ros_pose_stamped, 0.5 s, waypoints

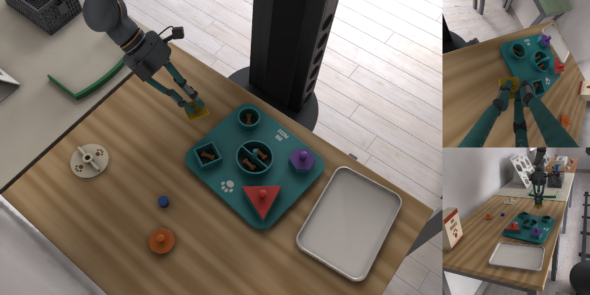R 471 74 84, -14 67 -73, -15 71 68, 21. Camera 894 525 996, -35 -31 -88, -63 78 -2
pose: {position: {x: 0.4708, y: 0.0738, z: 0.0837}, orientation: {x: 0.098, y: -0.925, z: -0.365, w: 0.037}}
gripper: {position: 0.0206}

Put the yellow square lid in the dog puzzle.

pose: {position: {x: 0.4776, y: 0.0838, z: 0.0872}, orientation: {x: 0.074, y: -0.928, z: -0.363, w: 0.031}}
gripper: {position: 0.0000}
